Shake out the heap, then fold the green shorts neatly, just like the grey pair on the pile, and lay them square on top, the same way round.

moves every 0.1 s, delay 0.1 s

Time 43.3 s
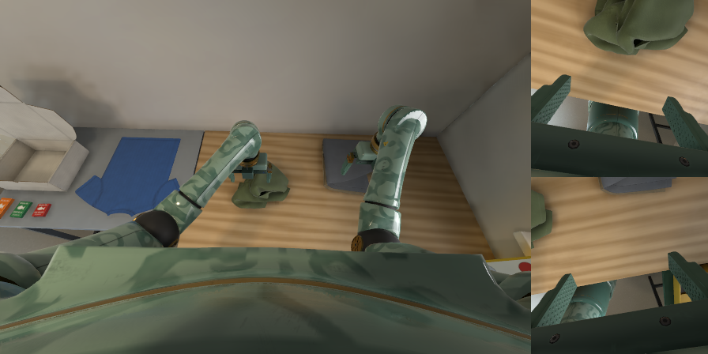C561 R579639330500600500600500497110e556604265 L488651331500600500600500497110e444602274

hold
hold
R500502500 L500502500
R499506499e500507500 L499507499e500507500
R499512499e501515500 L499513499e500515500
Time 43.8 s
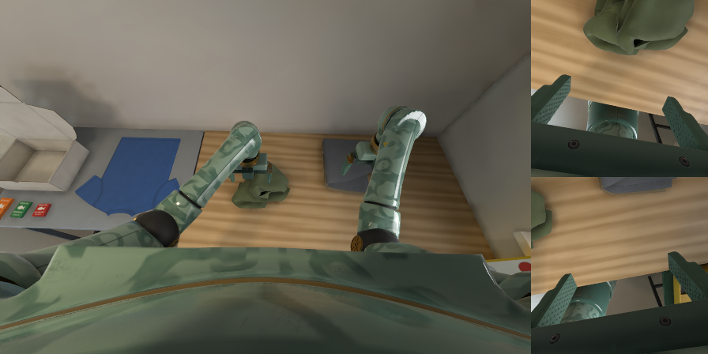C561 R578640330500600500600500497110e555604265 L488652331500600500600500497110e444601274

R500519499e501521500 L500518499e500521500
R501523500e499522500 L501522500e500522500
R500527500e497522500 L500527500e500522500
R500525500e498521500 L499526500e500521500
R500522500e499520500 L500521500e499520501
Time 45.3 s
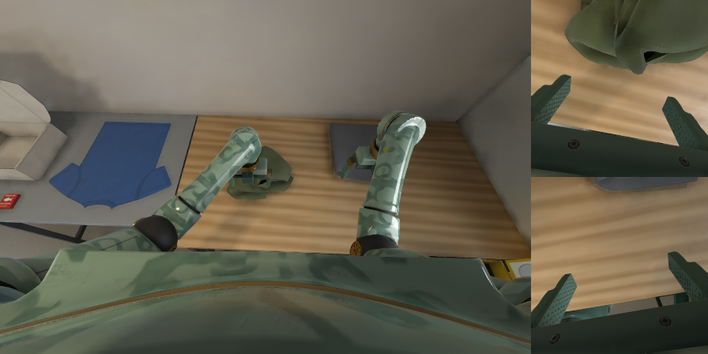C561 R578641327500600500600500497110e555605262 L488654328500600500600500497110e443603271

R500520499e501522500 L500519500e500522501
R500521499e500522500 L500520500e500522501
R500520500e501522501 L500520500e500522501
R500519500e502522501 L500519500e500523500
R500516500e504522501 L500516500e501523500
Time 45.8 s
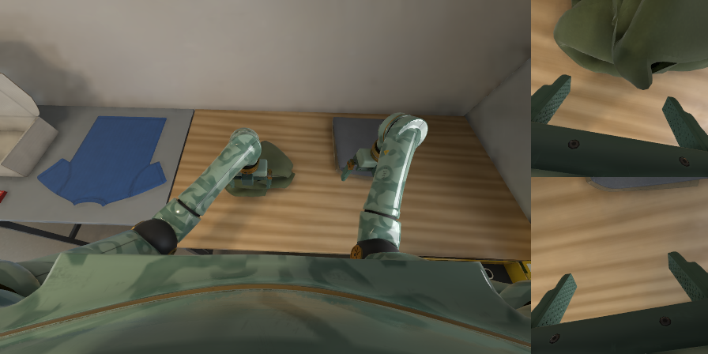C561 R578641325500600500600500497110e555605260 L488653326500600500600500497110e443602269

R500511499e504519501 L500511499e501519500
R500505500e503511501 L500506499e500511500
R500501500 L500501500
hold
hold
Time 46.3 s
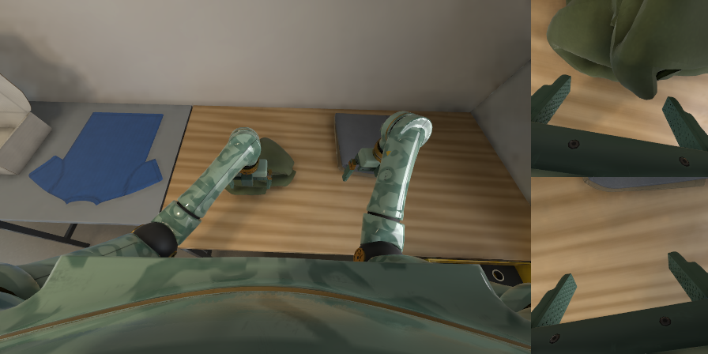C561 R578639324500600500600500497110e557606259 L488651325500600500600500497110e443604268

hold
L501505500500500500488
L503509500500500500470
L505513500
L507514500500500500483
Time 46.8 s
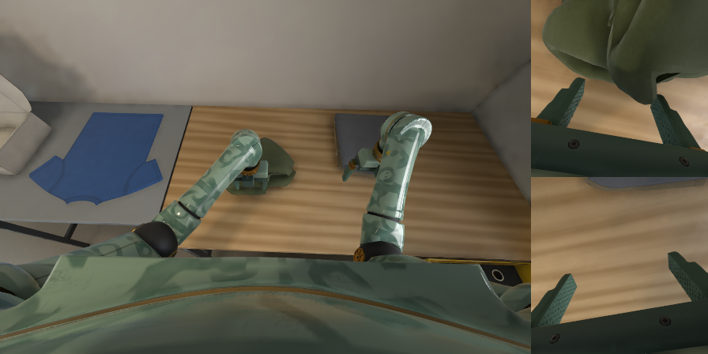C561 R578639324500600500600500497110e556606259 L489654325500600500600500497080e444604268

L507515500
L506515500500501500487
L505513500
L505510500
L503506500
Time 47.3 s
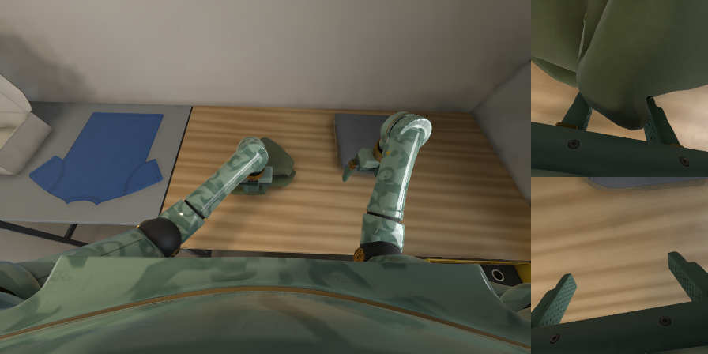C561 R578639324500600500600500497110e556606259 L492661325500600500600500496049e445603270

hold
hold
hold
hold
L500502500
L500503500
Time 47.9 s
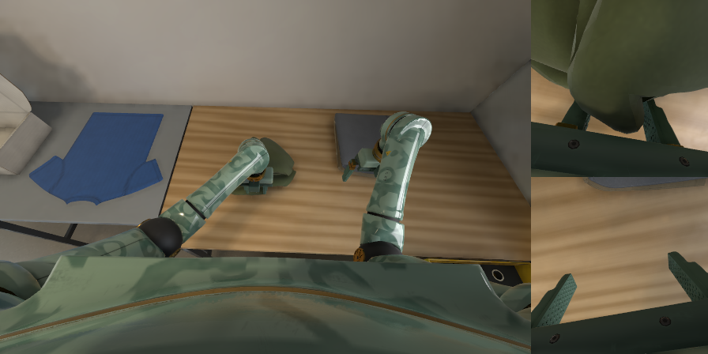C561 R578639324500600500600500497110e556606259 L493662325500600500600500496049e446603270

L500504500
L500504500
L500505499
L500504499
L500505499
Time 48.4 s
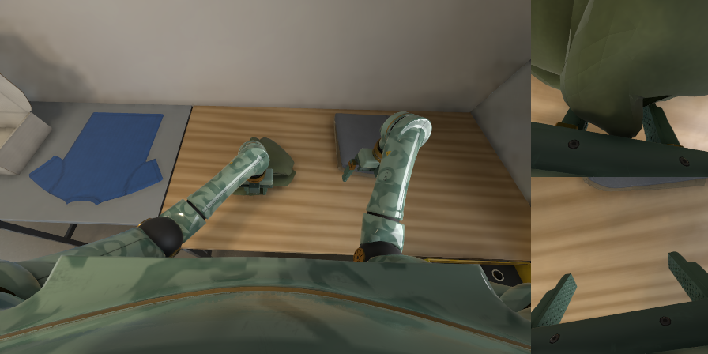C561 R578639324500600500600500497110e556606259 L493665325500600500600500496049e446603270

L500505500
L500504500
L500500500
hold
hold
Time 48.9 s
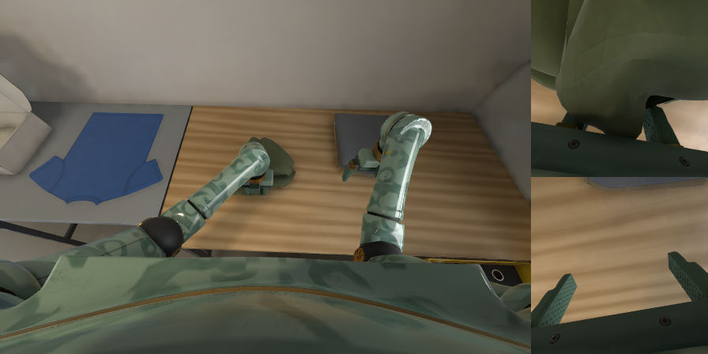C561 R578639324500600500600500497110e556606259 L493666325500600500600500496049e446602271

hold
L500500499
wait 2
L500501500
L500501500500500500495
L500502500
hold
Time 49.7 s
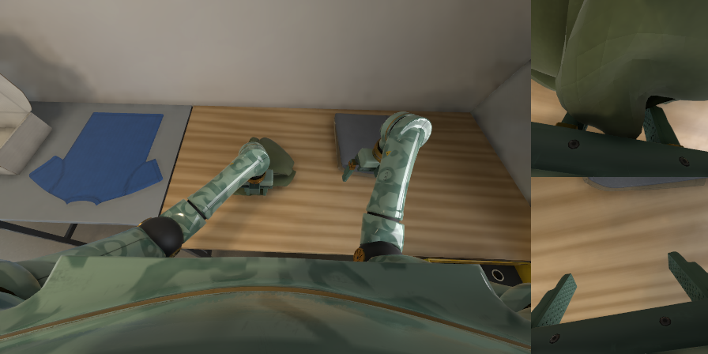C561 R578639324500600500600500497110e556606259 L493666325500600500600500496048e446602271

L500502499500500500497
hold
hold
L500502499500500499495
hold
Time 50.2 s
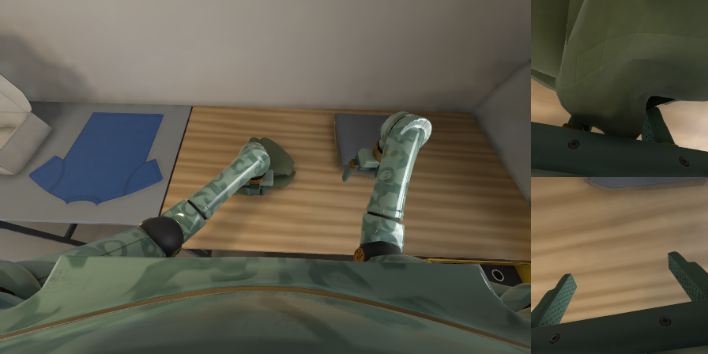C561 R578639324500600500600500497110e556606259 L493666326499600500600501496037e446602271

L500502499500500499493
hold
L501502499499500500493
hold
L501502499500500499497
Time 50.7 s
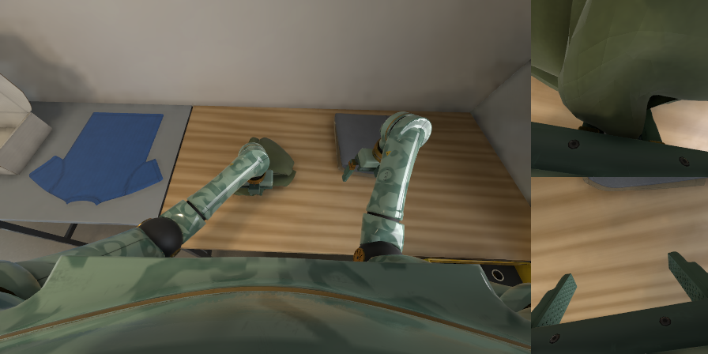C561 R578639324500600500600500497110e556606259 L493666325499600501600501496024e446603271

L500502499500500499500
L500502499499500499495
L500502500499500500500
L501502500500500500492
hold
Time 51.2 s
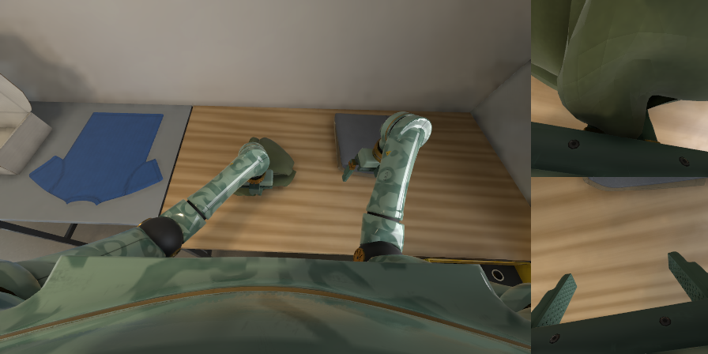C561 R578639324500600500600500497110e556606259 L493666325500600500600500496017e446602271

L500503499500500499495
L500503499500500499495
L500502499
hold
hold
hold
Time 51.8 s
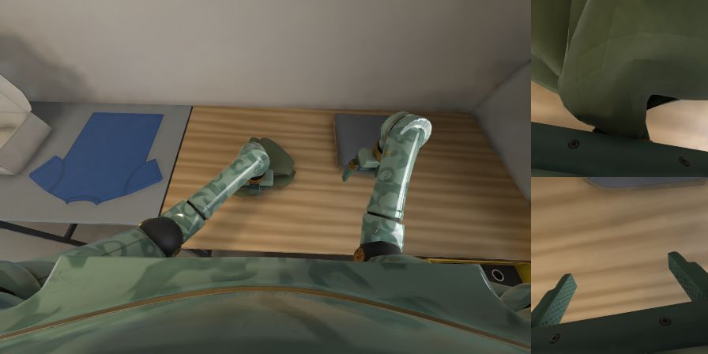C561 R578639324500600500600500497110e556606259 L493666326500600501600500496007e446603270

L500492501501501500500
L500483502501502500500
L500477503502503500500
L500474504503503500500
L500470504504504500500
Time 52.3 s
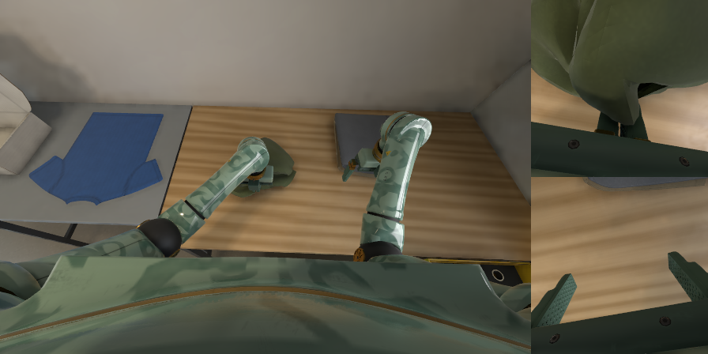C561 R578639324500600500600500497110e556606259 L493658326500600503600500493004e445603270

L501468505504504500490
L501465505503504500500
L501463505503505500500
L500461506504505500500e503498504
L501460506505505499500
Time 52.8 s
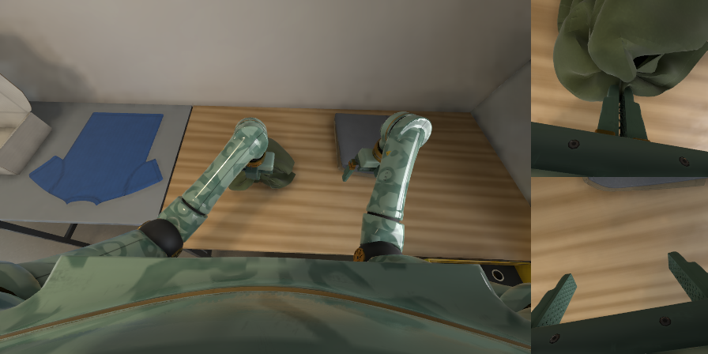C561 R578639324500600500600500497110e556606259 L493638329502599511599500484004e447603270

L501458508507505498500
L502457508509505497500
L501455509511506497500
L501455509511506497500
L502453509511506497500e505494508
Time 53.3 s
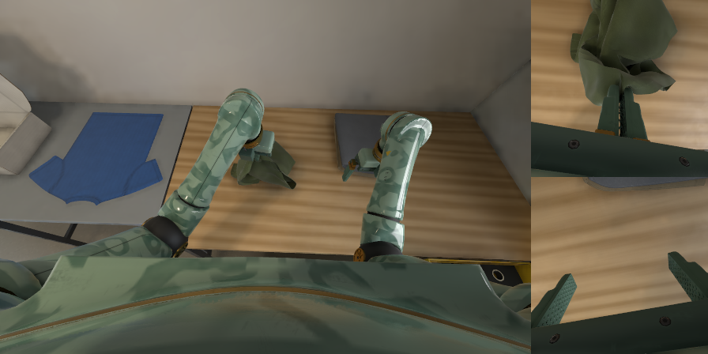C561 R578639324500600500600500497110e556606259 L493617333508596525597499476004e449602271

L502453509512506497500
L502452510512506496500
L502452509511507496500
L502451509511507496500e508489514
L502451509512506496500e493485523
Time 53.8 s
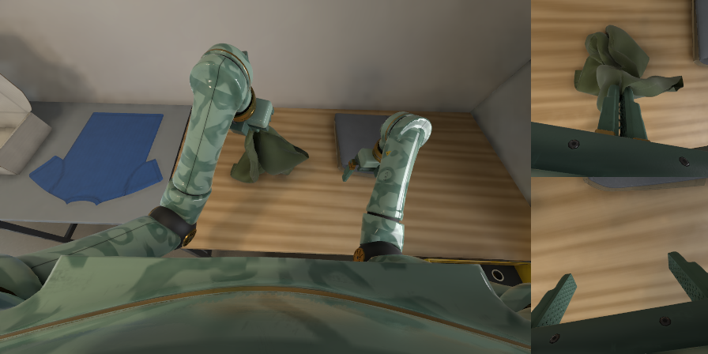C561 R578639324500600500600500497110e556606259 L495590339520587544593498463004e454597278

L502450509512506496500e477480532
L502451508512506496500e468474536
L502452507511507495500e466470535
L502453506511507494500e468468530
L502453505510507493500e472469525
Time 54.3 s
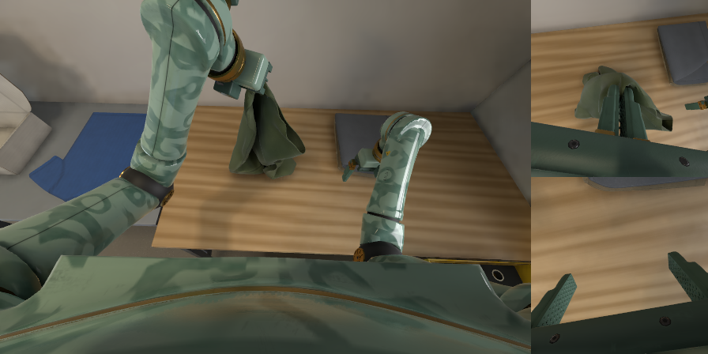C561 R578639324500600500600500497110e556606259 L496566343530576558589500454004e443586292

L502453505510507493500e484475517
L502454505510507493500e497483512
L503455505510506493500e505487509
L503458504510506493500e507489507
L502459504510506494500e507489506
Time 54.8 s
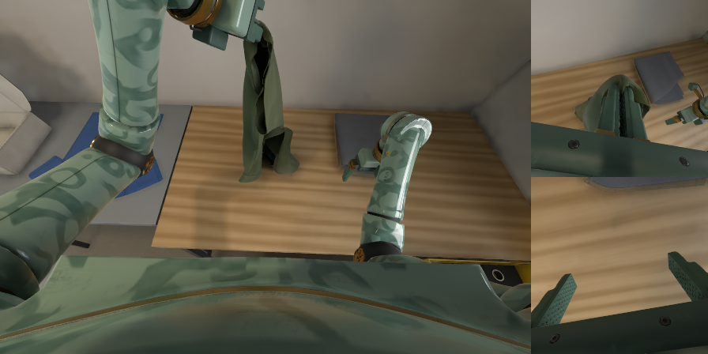C561 R578639324500600500600500497110e556606259 L497540346547558566582499442004e437572303

L501462503509505494500e508490506
L501464503508505494500e508490506
L502466502508504495500e507490505
L502468502507504495500e507490504
L501471501506504495500
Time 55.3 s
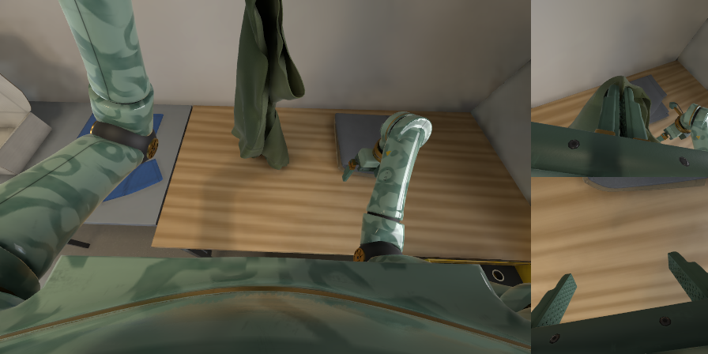C561 R578639324500600500600500497110e556606259 L498522348558544569576500436004e441565306

L500477501506504496500
L500485500
hold
hold
hold
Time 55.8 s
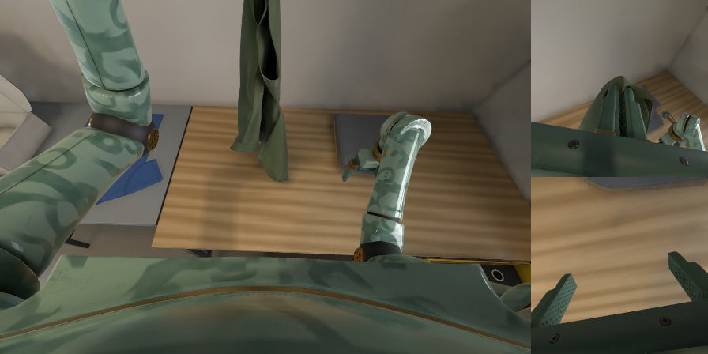C561 R578639324500600500600500497110e556606259 L498516348562538569574500433004e442563307

L500499499
hold
hold
hold
hold
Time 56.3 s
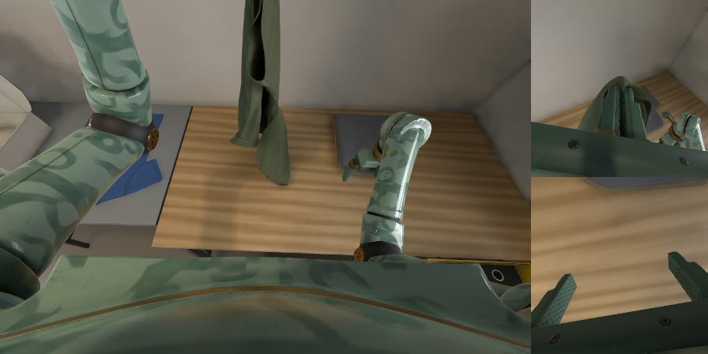C561 R578639324500600500600500497110e556606259 L498516348562539569574500433004e442563307

hold
hold
hold
hold
hold
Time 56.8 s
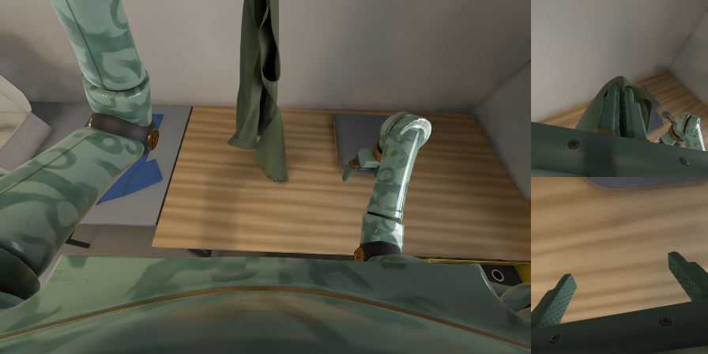C561 R578639324500600500600500497110e556606259 L498516348562539569574500433004e442563307

hold
L500499499501500499500
hold
hold
hold
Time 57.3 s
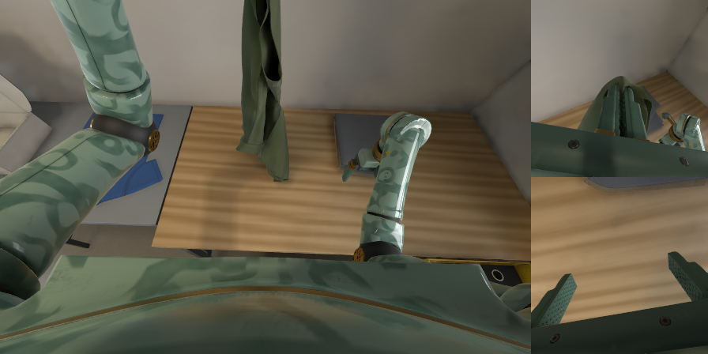C561 R578639324500600500600500497110e556606259 L498516348562538569574500433004e442564307

hold
hold
hold
hold
hold
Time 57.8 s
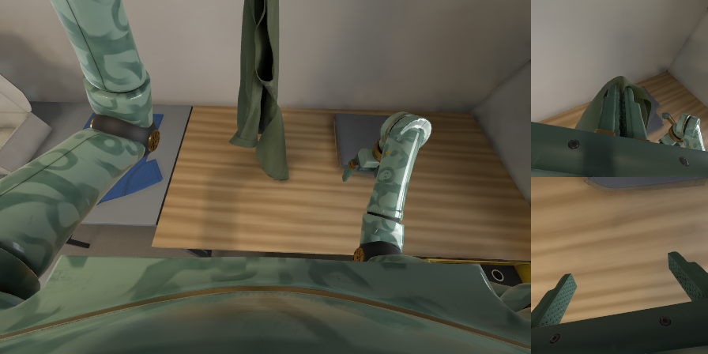C561 R578639324500600500600500497110e556606259 L498516348562538569574500433004e442564307

hold
hold
hold
hold
hold
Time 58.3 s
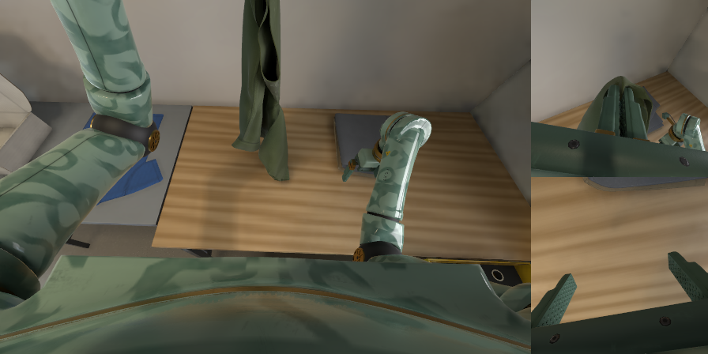C561 R578639324500600500600500497110e556606259 L498516348562538569574500433004e442564307

hold
hold
hold
hold
hold
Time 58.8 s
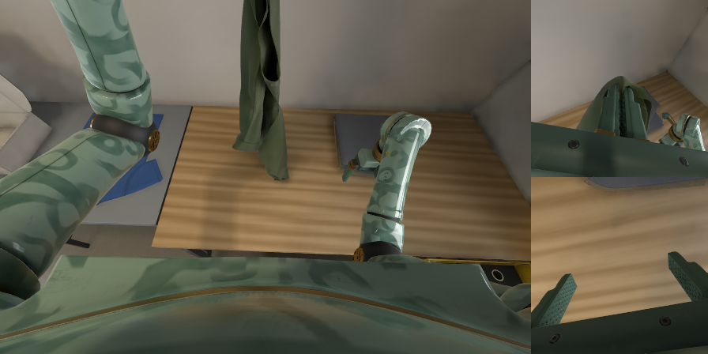C561 R578639324500600500600500497110e556606259 L498516348562538569574500433004e442564307

hold
hold
hold
hold
hold
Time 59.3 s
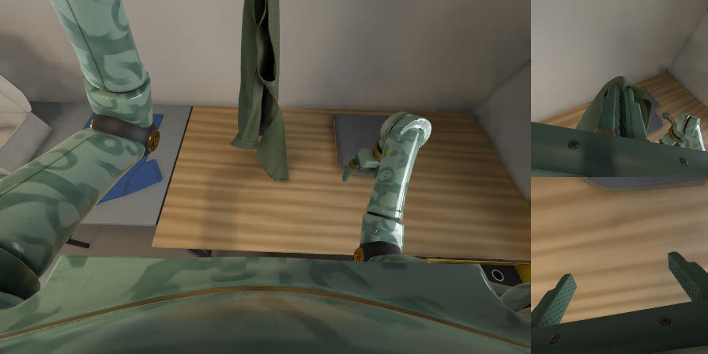C561 R578639324500600500600500497110e556606259 L498516348562538569574500433004e442564307

hold
hold
hold
hold
hold
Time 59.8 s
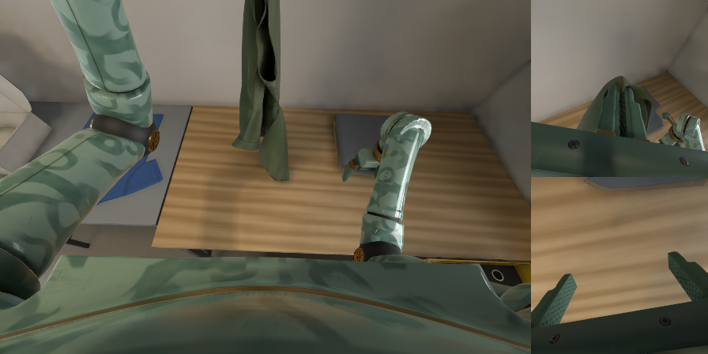C561 R578639324500600500600500497110e556606259 L498516348562538569574500433004e442564307

hold
hold
hold
hold
hold
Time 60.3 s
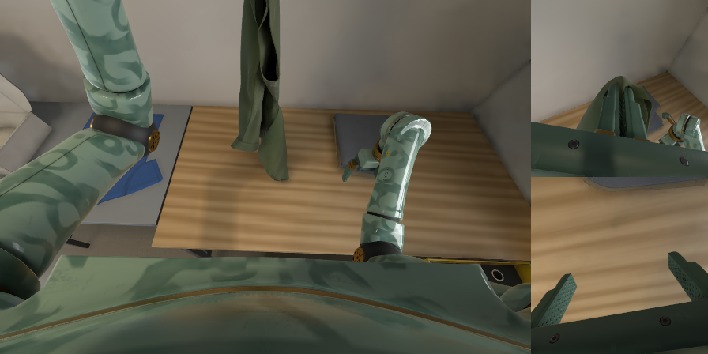C561 R578639324500600500600500497110e556606259 L498516348562538569574500433004e442564307

hold
hold
hold
hold
hold
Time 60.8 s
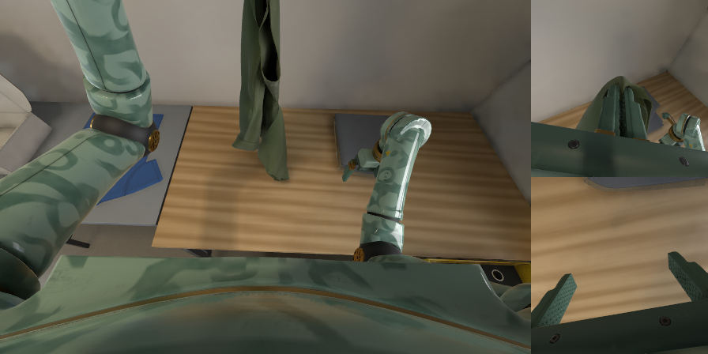C561 R578639324500600500600500497110e556606259 L498516348562538569574500433004e442564307

hold
hold
hold
hold
hold
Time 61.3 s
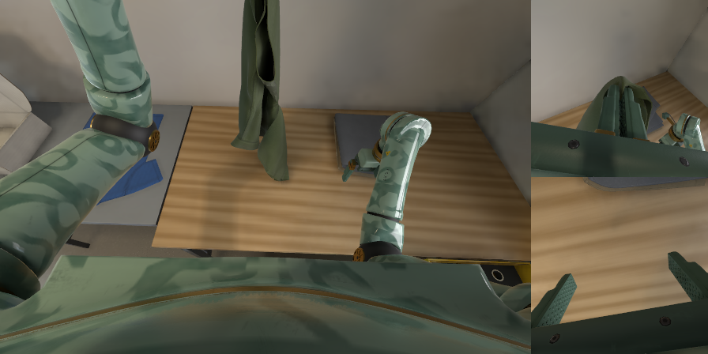C561 R578639324500600500600500497110e556606259 L498516348562538569574500433004e442564307

hold
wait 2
Re515502497
Re531503493
Re537502492
Re535499494
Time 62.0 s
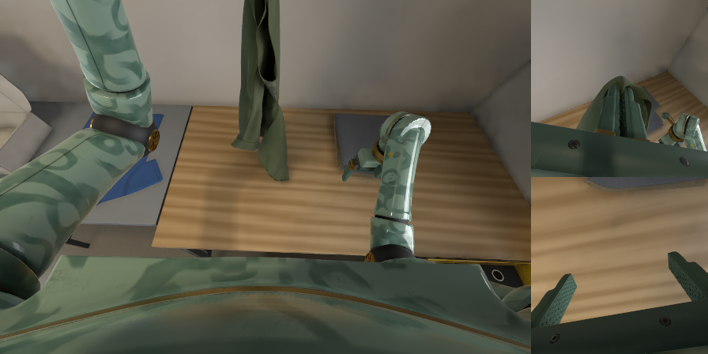C561 R578639324501600500600499497110e562607257 L498516348562538569574500433004e442564307

Re532497496
R499499499e529496496
R497497498502499501500e517498495 L500498501501498500500
R494494499504498501500 L500497504501496500500
R491491500506498501500 L500496506501494500500
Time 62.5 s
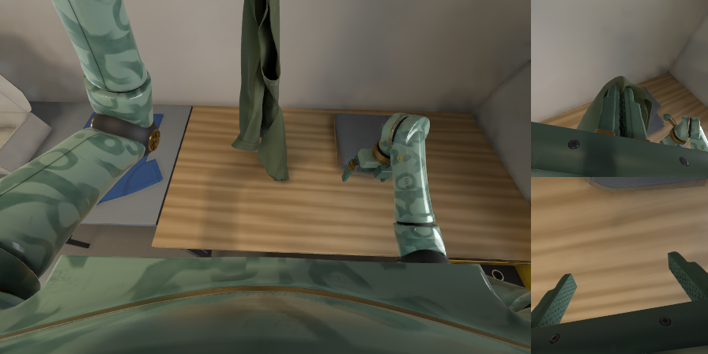C561 R578638324500600502600500498110e577606255 L498515349560538570576500435004e442564307

R489490501507498501500 L499496507501493500500
R489489500507498501500 L500496507501493499500
R487489500508497501500 L500496508502492499500
R486488501509497500500 L500496509502491500500
R485488501509497501500 L500495509502491500500
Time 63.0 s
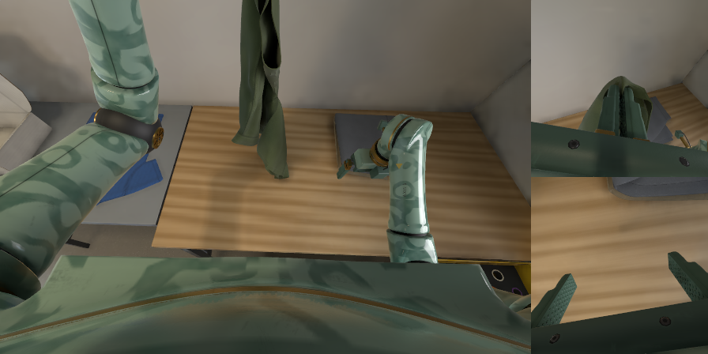C561 R571632325499599517600501503110e571608250 L498514354549536579585501447004e445561307

R484486501509497501500e489504492 L499495510502490499500
R483487501509497501500e488504491 L499495511502489499500
R482486502510496501500 L500495511502489500500
R481486503511496501500 L500495511502489500500
R479486502511496501500 L499495511502488500500
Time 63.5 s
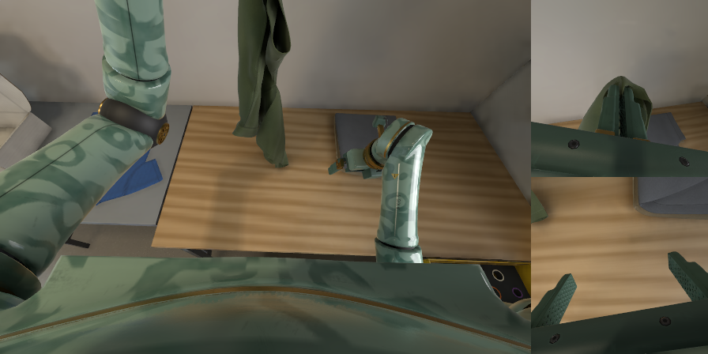C561 R563626326496595532600501509110e565610246 L498512360535534587592502462003e448559308

R478486502511496501500 L498494511502488500500
R479487503511496501500e480501487 L499494511502488499500
R478487503511496501500e487501486 L500495511502488499500
R478487502511496502500e494501486 L499495511502488500500
R476487502511496502500e498501487 L499495511502488500500
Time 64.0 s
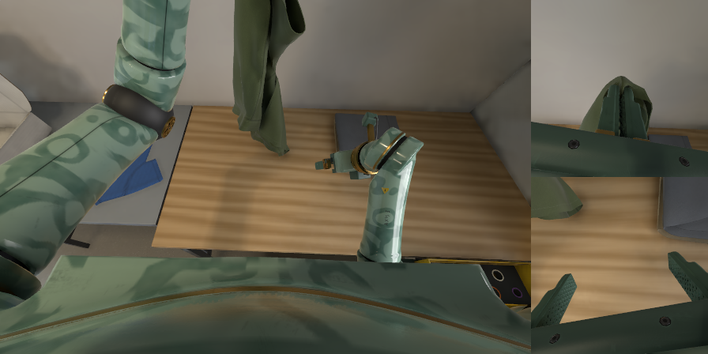C561 R550618327491585551599501517110e554611238 L498510367513532594599502485003e453554309

R476488503511495503500e500501488 L499494511502488500500
R476488503511495503500e502501490 L499494511502489500500
R476489504510495504500e503501492 L500494510502489500500
R475489504510495504500e503500493 L500495509502489499500
R475489504510495503500e498500492 L499495509503489500500
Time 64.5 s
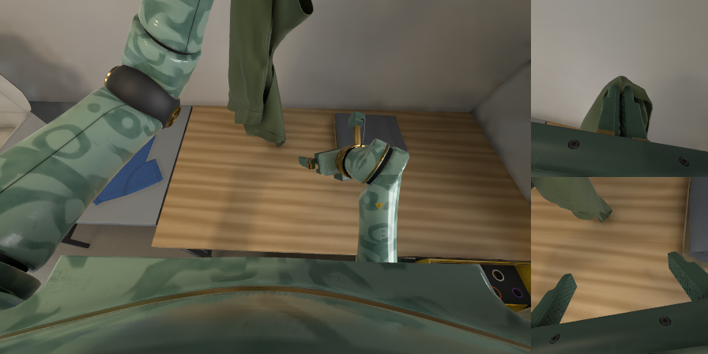C561 R538613330482574564597502525110e555611234 L498507373495530595600502505003e457549309

R476490504509495503500e498500494 L499495509502489500500
R476490504509495503500e502500496 L499495509502490500500
R477491504509495503500e501500495 L500496508502491500500
R478492503508496503500e500500496 L500496508502491500500
R479492503508496503500e498500497 L499495507501491500500
